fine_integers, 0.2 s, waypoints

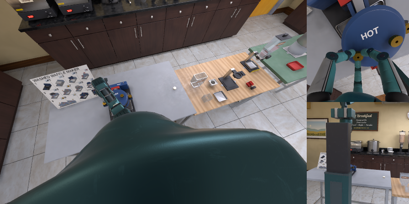R 554 205 169, -8 -6 -99, -80 -59 10, 20, tips 0 -16 152, 15 9 151, -19 11 152. Base. Camera 87 -19 897, 41 -13 -90, -30 -95 0
55436,20508,16872,27192,-13806,-636,2032,0,-1649,15181,1499,865,15144,-1869,1079,15247,0,0,0

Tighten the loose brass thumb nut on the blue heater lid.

55551,20579,16963,27142,-13900,-643,499,-300,356,14178,-1930,349,13135,2234,-1165,11506,4,0,-2
